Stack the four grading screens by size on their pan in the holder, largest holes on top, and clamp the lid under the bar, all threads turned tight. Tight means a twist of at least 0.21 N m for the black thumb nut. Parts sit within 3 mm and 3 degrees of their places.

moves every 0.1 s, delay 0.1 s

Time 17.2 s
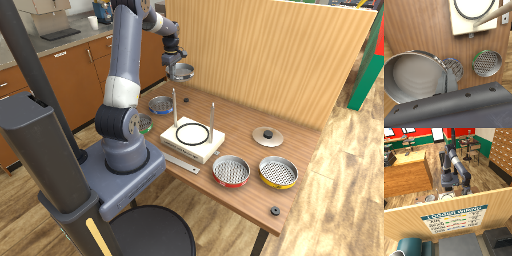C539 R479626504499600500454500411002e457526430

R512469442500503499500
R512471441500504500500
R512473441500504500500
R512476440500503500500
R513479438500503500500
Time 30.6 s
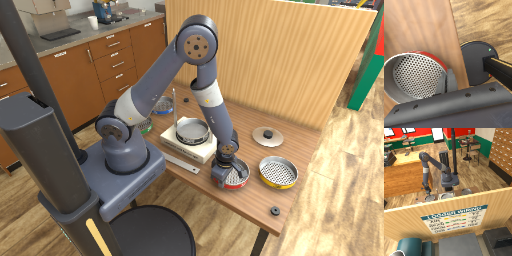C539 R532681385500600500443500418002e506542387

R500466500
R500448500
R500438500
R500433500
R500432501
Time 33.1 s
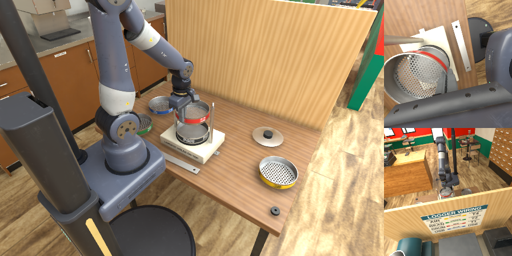C539 R493647437499600499443499418002e460519407

R500520500
hold
hold
R499499499
R500500499
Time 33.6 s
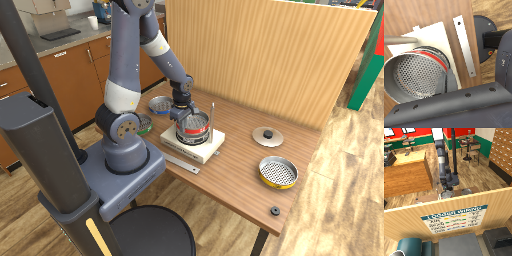C539 R493655437500600500443500418002e465521411

R500505500
R501510500
R500512500
R500510500
R500505500
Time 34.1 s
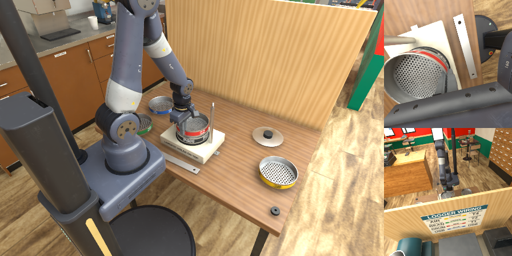C539 R493659437500600500443500418002e470523416

hold
R500500499
hold
R500500499500500500520
hold
hold
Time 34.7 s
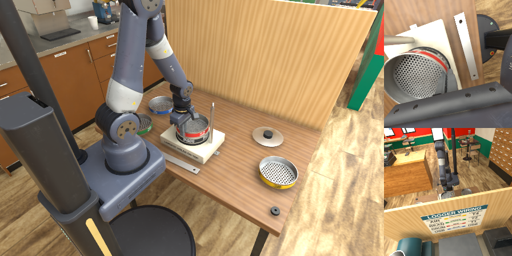C539 R493660437500600500443500418011e470523416

hold
hold
hold
R500497500
R500485500
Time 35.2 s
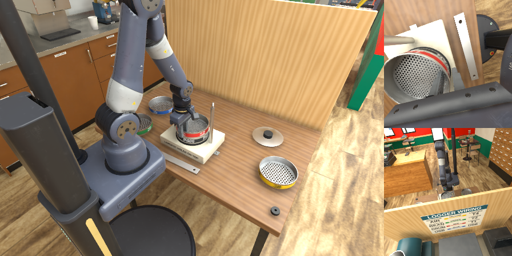C539 R493659437500600500443500418022e470523415

R500469500
R499454501500500500505
R498443504
R495439509
R492440514500500500497
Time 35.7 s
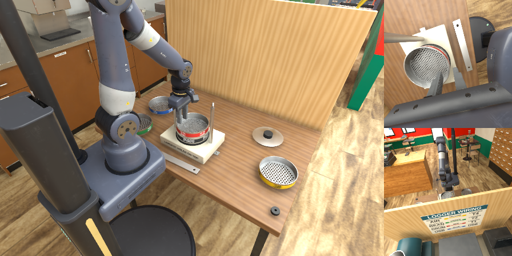C539 R492635439500600501443501418027e449516397

R487445522
R481451531
R476464542
R472478549
R469494553
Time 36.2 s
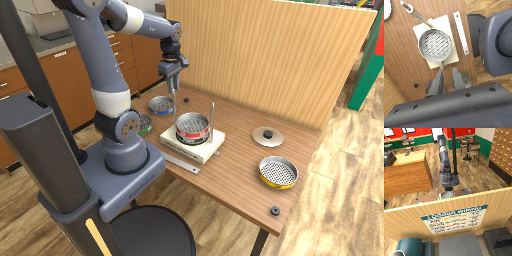C539 R479611460501600500443501418024e443516391

R468507553
R469519552500500501500
R469527550
R471534547
R473539544
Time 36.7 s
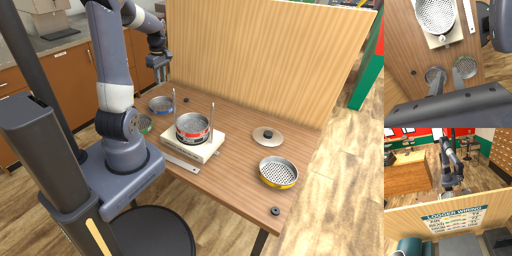C539 R463624487500600499443500418024e449519414

R475544541
R477548538
R480551533
R482555529
R486557522
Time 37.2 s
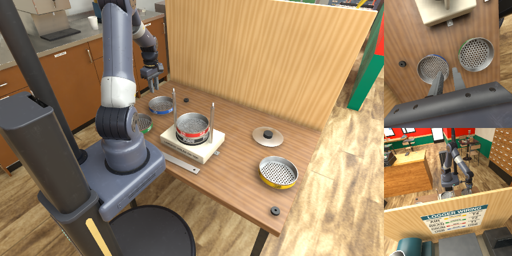C539 R452650505500600499443500418024e448531442

R490558517
R494550510
R497537504
R499519500
hold
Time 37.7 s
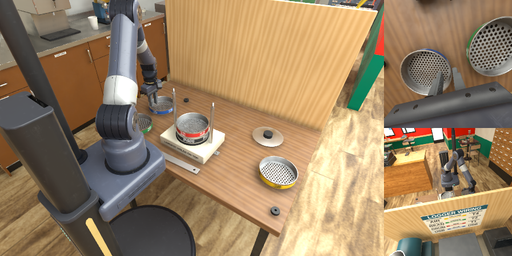C539 R449670509500600500443500418024e447544458

R500500498
R500500499
R500502499
R498511499
R496521498
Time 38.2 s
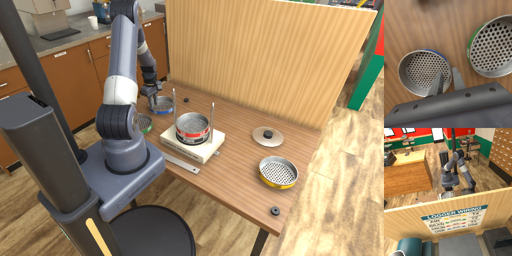C539 R449672509500600500443500418024e447545459

R496525498
R498522498
R500513499
R501504499
hold
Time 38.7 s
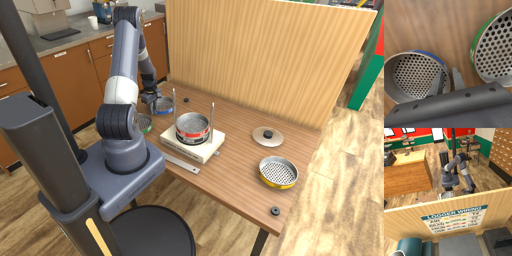C539 R448681509500600500443500418024e447551464

hold
hold
hold
R500499499500500500476
hold
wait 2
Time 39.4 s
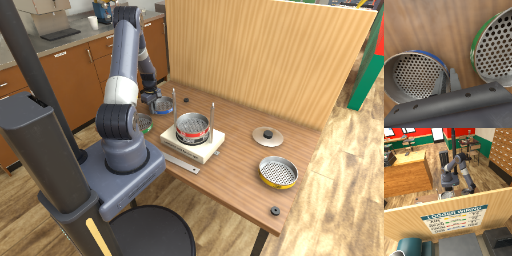C539 R448681509500600500443500418004e447551464

hold
hold
R500491499
R500475498
R503457497
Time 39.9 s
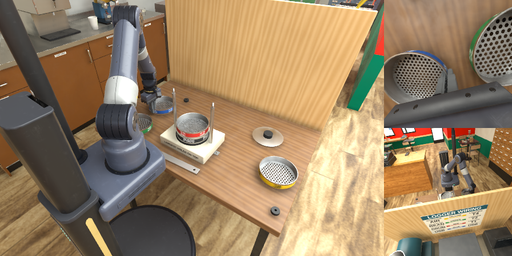C539 R448676509499600500443499418003e447548461

R505442493
R508435488
R511435482
R514439477
R517440472
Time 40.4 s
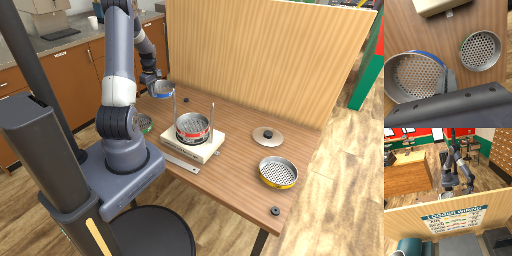C539 R453644501499600500443500418003e448529439

R520444469
R523446465
R524450461
R526453458
R528457455
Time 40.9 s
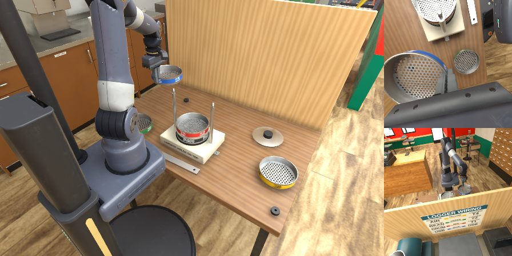C539 R466614480499600500443500418003e448518410

R530461453
R532467450
R534473448
R534483447
R534494445
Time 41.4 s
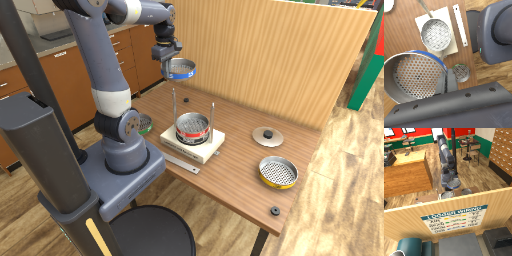C539 R481601456499600500443500418003e440516387

R531510449
R526529459
R518545473
R510558486
R504564495
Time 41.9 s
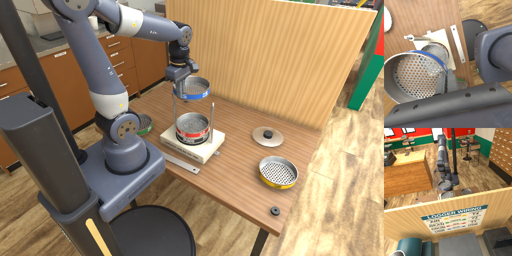C539 R493619437500600500443499418003e440516389

R501565498
R500558499
R500547499
R500529500
R500512500
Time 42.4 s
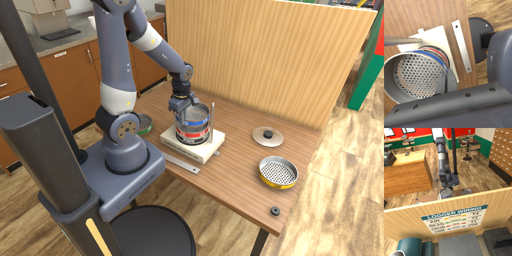C539 R493646437500600499443499418003e458518405

hold
R499499499501500500500
hold
R500499500
R501502500
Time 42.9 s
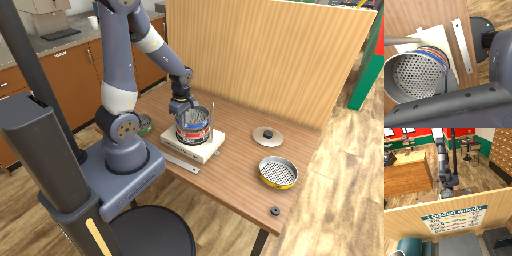C539 R493647437500600500443500418003e458518405

R500508501
R500512501
R500512500
R500509499
hold
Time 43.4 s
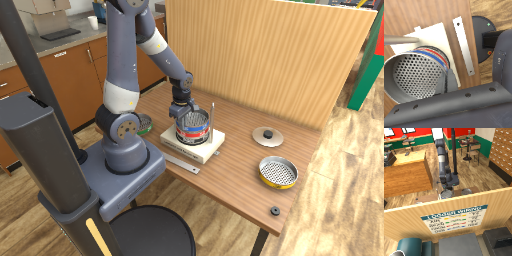C539 R493652437500600500443500418003e463520409

R499500499500500500500
R500500500
hold
hold
R500500500500500501519
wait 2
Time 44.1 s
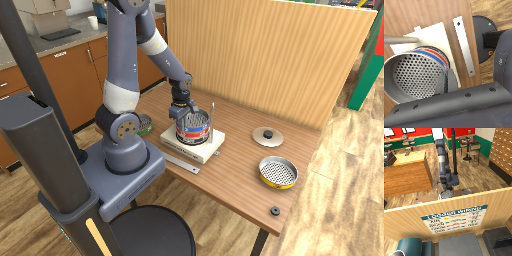C539 R493653437500600500443500418018e463520410

hold
R500498499
R500485500
R502471499
R511465493
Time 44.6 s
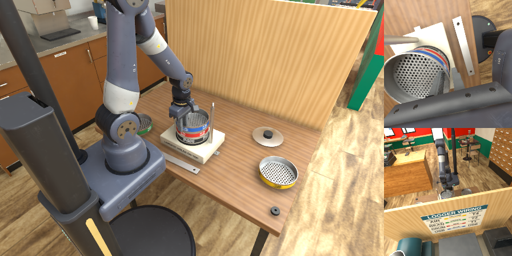C539 R493648437500600500443500418022e458518405

R523467486500500500505
R539474477
R551484470
R557493466499500500497
R557500465
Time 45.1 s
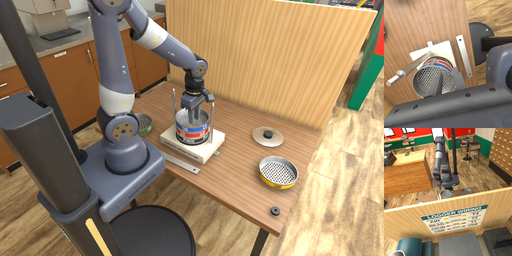C539 R511634426500600501443500418027e459518399

R558505465
R559509465
R557513466
R557516465
R555519466
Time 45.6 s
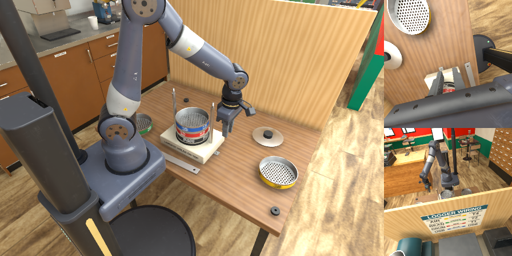C539 R542638408499600500443500418024e483525397

R555523467500500499500
R553528469
R551533470
R545541473
R539547477
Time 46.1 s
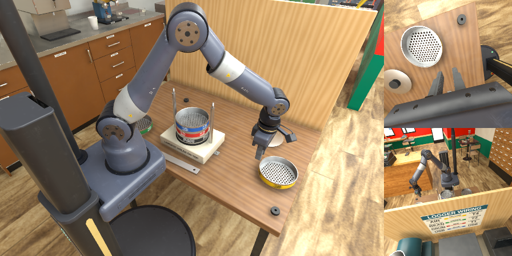C539 R573655389499600500443500418024e508543390

R525544485
R513536492
R504521498
hold
hold
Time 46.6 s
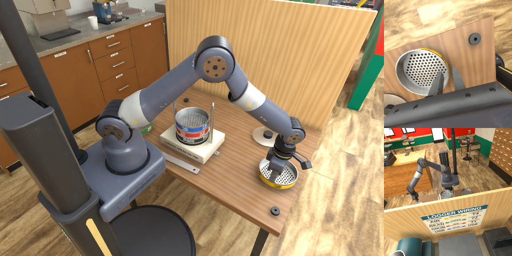C539 R580670385500600500443500418024e518555388

R499500501500500500500
hold
R500501500
R500510500
R501520501
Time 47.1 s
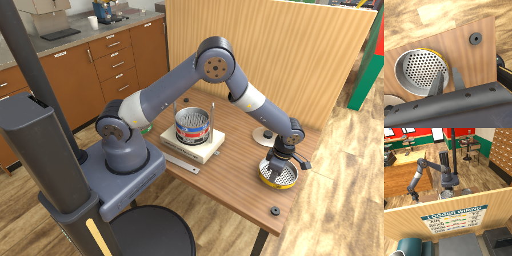C539 R580670385500600500443500418024e519556388

R500525501
R500522501
R499513500
hold
hold
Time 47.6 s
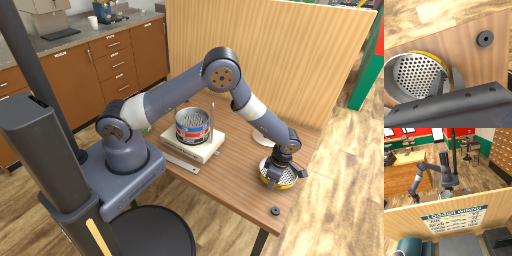C539 R581681385500600500443500418024e522561388

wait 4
R498499501
hold
R499499500
hold
R500500500500500500476
hold
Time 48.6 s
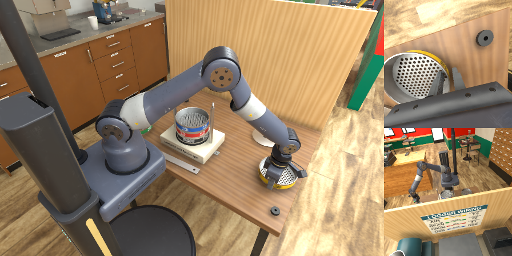C539 R581680385500600500443500418024e522561388

R499499500
hold
hold
hold
R499497500
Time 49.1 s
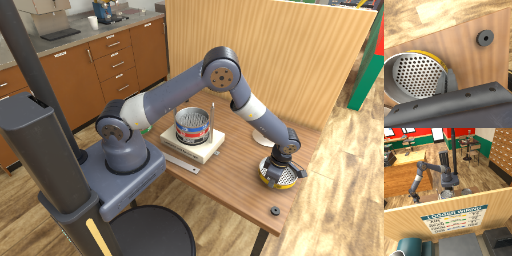C539 R580680385500600500443500418003e522561388

R499482500
R497464502
R491448506
R484439510
R477436513
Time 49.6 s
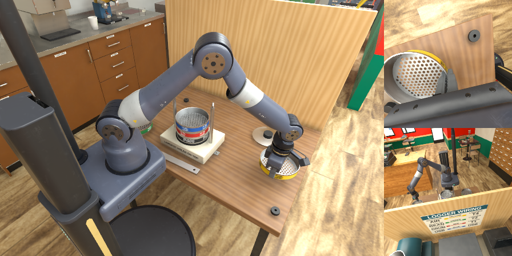C539 R577661387500600500443500418003e512548390

R471438516
R466442520
R463445522
R460448523
R458450525
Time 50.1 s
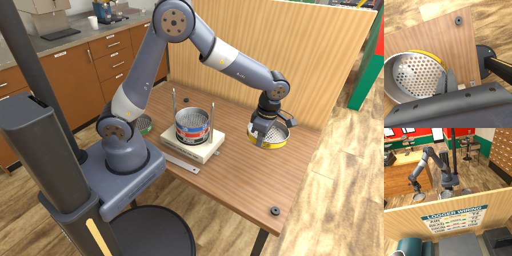C539 R559630398500600500443500418003e487527394

R455452527
R454455527
R452459528
R450462529
R448466531
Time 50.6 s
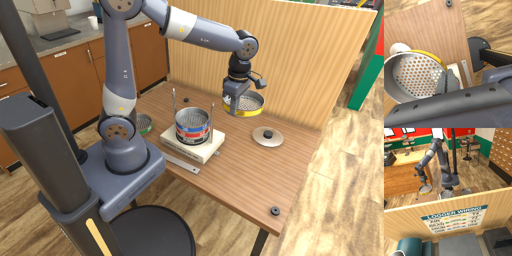C539 R534607413500600500443500418003e457517395

R447470532
R445478533
R443487534
R446503532
R451520529501500500500
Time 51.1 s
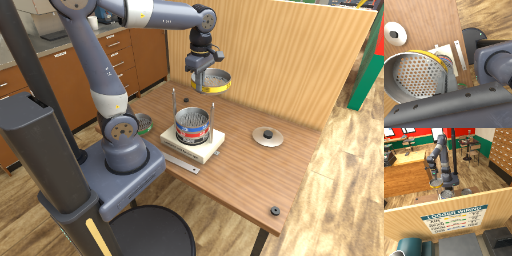C539 R504599430500600499443500418003e436517388

R463540522
R476554514
R488563507
R496564503
R499554500
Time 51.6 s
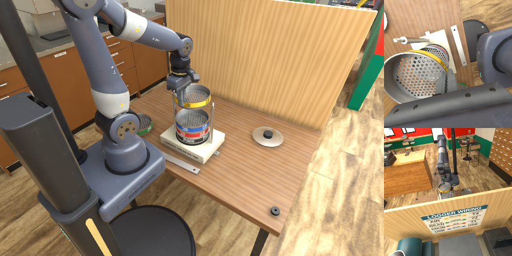C539 R492631437500600500443499418003e444516393

R500539500
R500520500
R500507500
hold
R500499499
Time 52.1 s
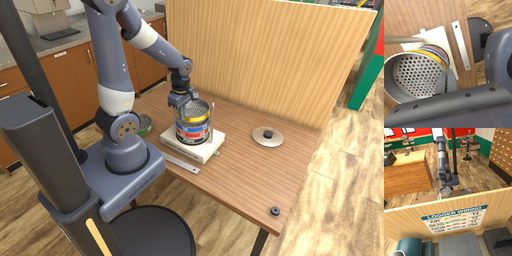C539 R492639437500600500443500418003e451517399

R500500499
R500505500
R499510501
R499512501
R500510500
R500506500
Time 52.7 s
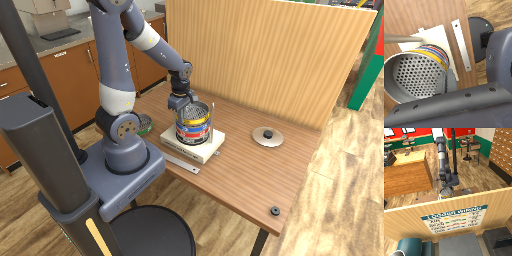C539 R492643437500600500443500418003e455518403

hold
R500500499
hold
R500500499499500500519
hold
hold
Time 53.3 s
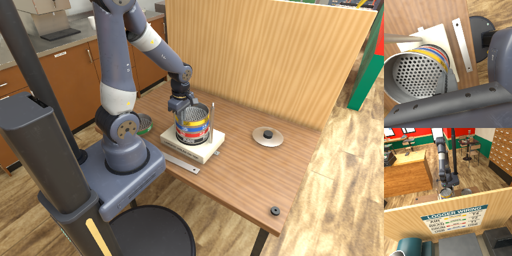C539 R492644437500600500443500418007e456518403

hold
hold
hold
R501498500
R501486500
R499474500
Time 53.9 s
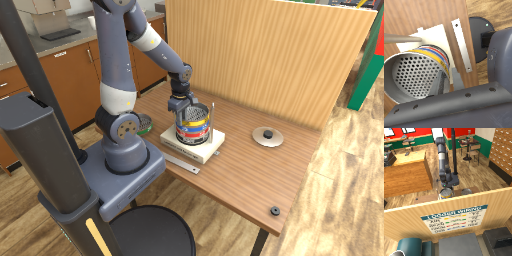C539 R492642437500600500443500418022e454517402

R491473502500499500505
R482480507500497500500
R467493514500495500500
R452505518500493500500
R445515521500492500500
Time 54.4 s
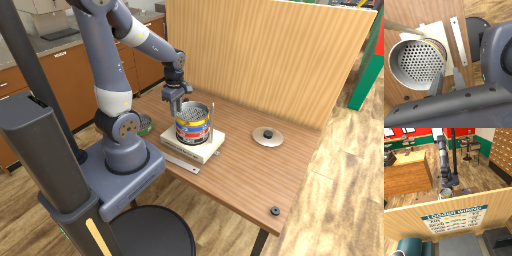C539 R481634442501600500447500415027e445516394

R444521521500491501500
R444526521500490501500
R446529520500489501503
R447532520501489501500
R449534520501490501494
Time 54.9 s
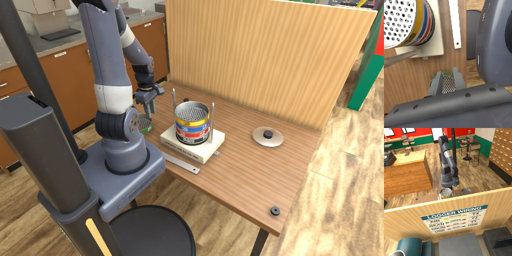C539 R452647453501600499464500407030e445518411

R452538519501491501500
R456540517500492502500
R468537511500494502500
R482530506501496501500
R493518502
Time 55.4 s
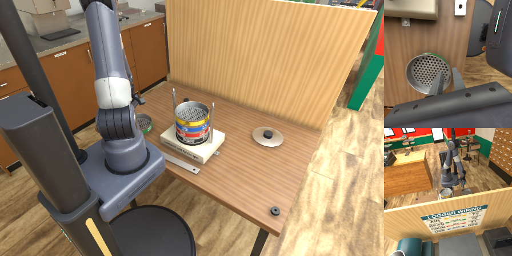C539 R430666461501600499477499403024e434529437

hold
hold
hold
R500500500
hold
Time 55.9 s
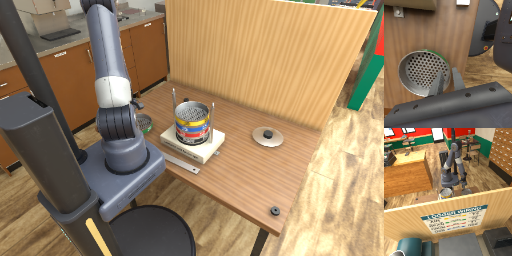C539 R429669462500600500478500402024e434530439

R499506499
R498517499
R498525499
R499526499
R499519499
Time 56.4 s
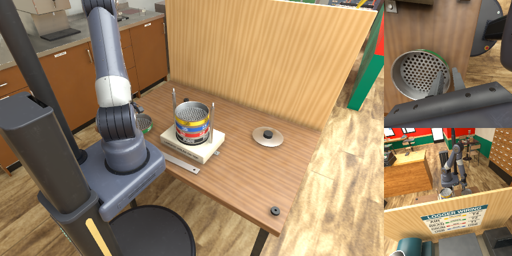C539 R428677462500600500478500402024e431537449

R500509500
hold
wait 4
R501499499
hold
R501500499
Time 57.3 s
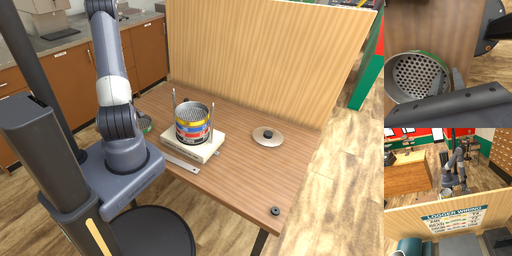C539 R428681462500600500478500402024e430539451

R501500499
hold
R501499499500499500476
hold
R501500499500500500500
hold
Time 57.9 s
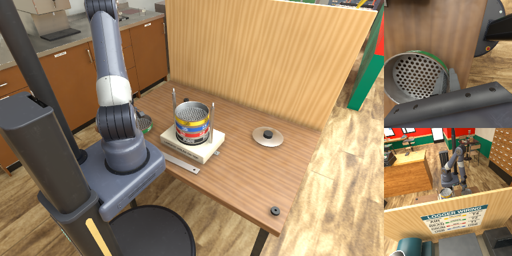C539 R428681462500600500479500402003e431539451

hold
hold
R500497499
R500484499
R501468500
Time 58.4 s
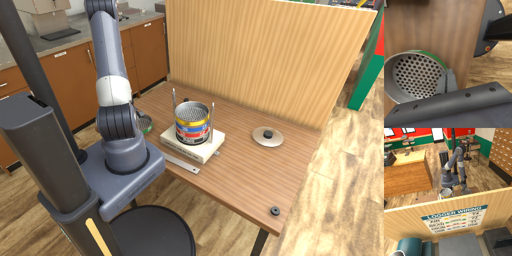C539 R428679462500600499479499402002e431537449

R501450500
R501440500
R503435499501502500500
R507436497500505500500
R512437495500506500500
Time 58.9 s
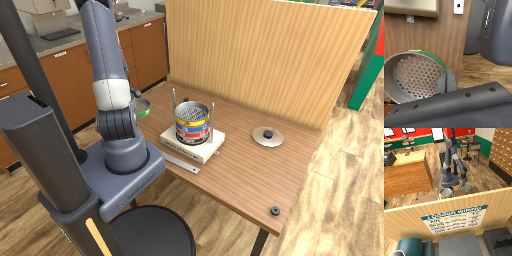C539 R429648461500600500475500403002e439519415

R518439494500506500500
R526441491500507500500
R532445488500507499500
R539450485501507499500
R544455484501508499500
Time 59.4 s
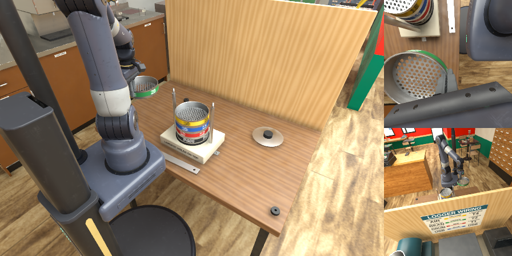C539 R446615454499600500462500408002e443517383

R549462483500508499500
R553467481500508499500
R556475479500508499500
R560483478500507499500
R561495478500506499500
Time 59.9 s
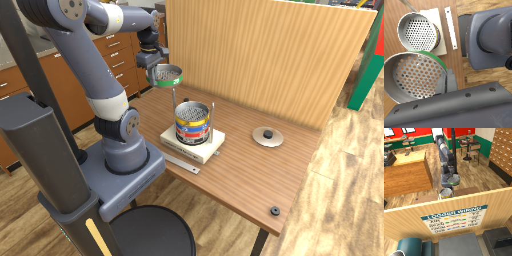C539 R475602444499600500449500414002e433519374

R558506479500506499500
R547519482500505499500
R533531487500504498500
R518545493
R507553498500501499500
